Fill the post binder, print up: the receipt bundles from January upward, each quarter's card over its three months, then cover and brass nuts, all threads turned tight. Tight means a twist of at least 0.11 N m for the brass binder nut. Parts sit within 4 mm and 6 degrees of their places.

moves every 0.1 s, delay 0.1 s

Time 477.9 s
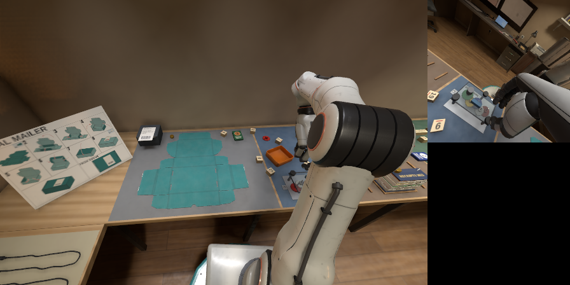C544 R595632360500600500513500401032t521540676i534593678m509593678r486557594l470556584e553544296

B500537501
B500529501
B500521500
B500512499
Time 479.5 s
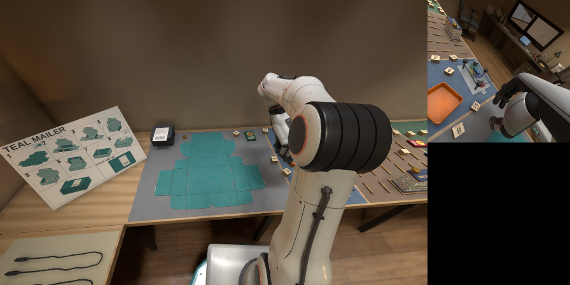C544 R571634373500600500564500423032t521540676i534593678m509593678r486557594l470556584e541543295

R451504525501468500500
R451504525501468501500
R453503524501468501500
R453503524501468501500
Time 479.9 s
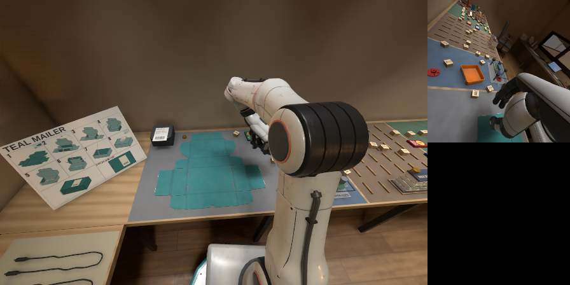C544 R549636384501600499593499463032t521540676i534593678m509593678r486557594l470556584e534543294

R452504525501468501500
R451504525501467501500
R452504525501468501500
R452504525502468502500
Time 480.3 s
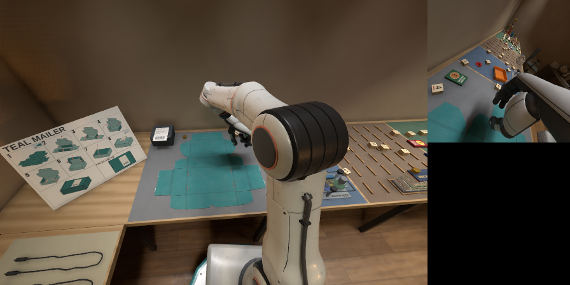C544 R527639395501600498599499511032t521540676i534593678m509593678r486557594l470556584e528543294

R453504525502468502500
R453502524502468502500
R453503525501468502500
R453503525501468501500
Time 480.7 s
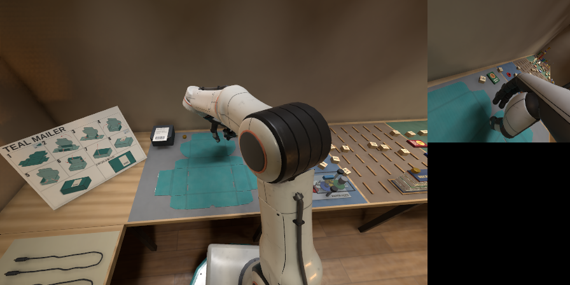C544 R506641406501600499582500557032t521540676i534593678m509593678r486557594l470556584e523544295

R453503525502468501500
R453503525502468502500
R453503525501468502500
R454502526502468502500
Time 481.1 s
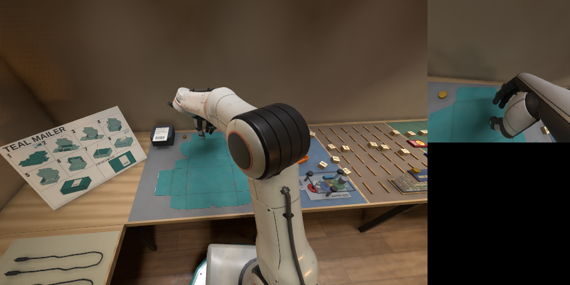C544 R484643417502600498545501589032t521540676i534593678m509593678r486557594l470556584e519547299

R453503526502468503500
R457506524501470503500
R462508522502474502500
R475512515502482502500
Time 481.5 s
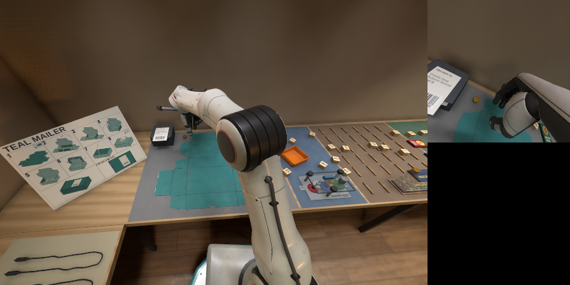C544 R464647428502600499501501600032t521540676i534593678m509593678r486557594l470556584e515553307

R489514507501491503500
R498509503501497503500
R502502502
hold
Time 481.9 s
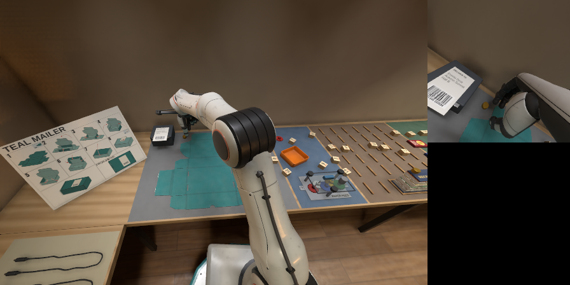C544 R460651430500600500492500600032t521540676i534593678m509593678r486557594l470556584e514555309

R502499500
hold
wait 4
R502498499
hold
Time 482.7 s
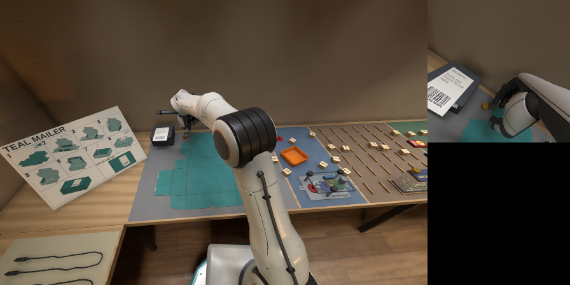C544 R461651430500600500493500600032t521540676i534593678m509593678r486557594l470556584e515555309

hold
hold
R499500500t500494500i500505499m500505500
R497501500499500500500t500489500i500511499m500511500
R495502500498500500500t501484500i500516500m500515500
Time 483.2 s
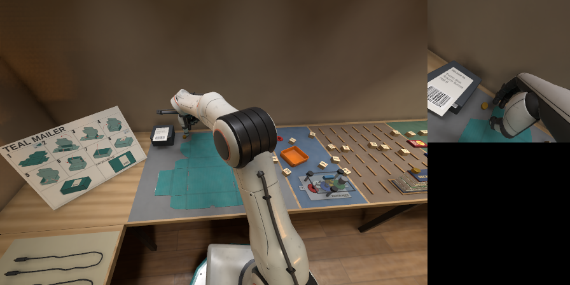C544 R460651430500600500493500600037t521537676i534595678m509596678r486557594l470556584e514556310

R495503500497500500500t501486500i500515500m500514500
R496504500i500509500
R497503500498500500500
R496504500t500498500
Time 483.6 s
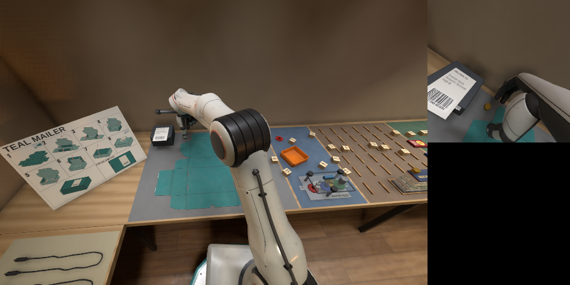C544 R458653430500600496493504600069t522522676i534612678m509612678r486557594l470556584e512558312

R496506500498500500500
R496507500498500500500
R496506501498500500500
R497505500
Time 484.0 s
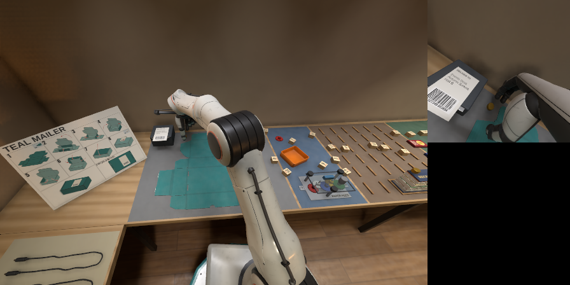C544 R456656430500600493493507599071t522521676i534612678m509612678r486557594l470556584e511561315

R498504499
R499505499500500500500
R500504499
R500503499
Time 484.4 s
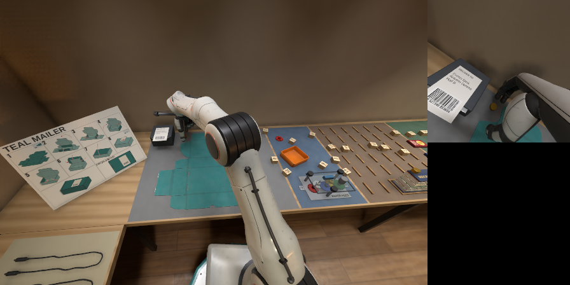C544 R455659431501600492493508599071t522521676i534612678m509612678r486557594l470556584e510562316

R500503499
hold
hold
hold
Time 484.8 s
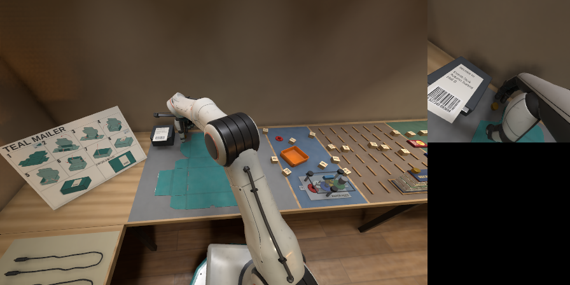C544 R455660431501600492493508599071t522521676i534612678m509612678r486557594l470556584e510563316

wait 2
R500504499499499500500
R500510499
R500512499500500500500
R501509498
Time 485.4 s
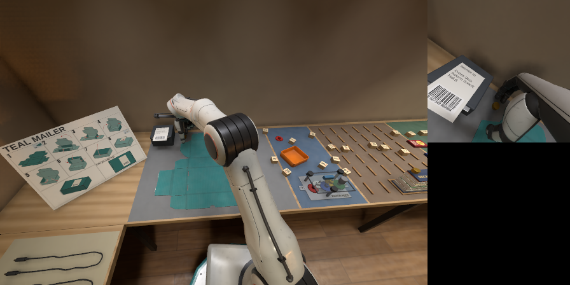C544 R454663431501600491492509599071t522521676i534612678m509612678r486557594l470556584e509564317

R501503495
R501499493
R501498491
R502500491
